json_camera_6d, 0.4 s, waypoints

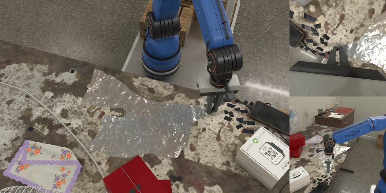R 246 43 1369, 0 57 82, -100 8 -5, 14. Camera 1914, 0 -56 -83
{"arm": {"position": [0.246, 0.043, 1.369], "rotation": [0.092, 0.820, -0.565, -0.996, 0.078, -0.049], "gripper": 0.014}}

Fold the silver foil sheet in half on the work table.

{"arm": {"position": [0.242, 0.044, 1.369], "rotation": [0.092, 0.820, -0.564, -0.996, 0.079, -0.049], "gripper": 0.007}}
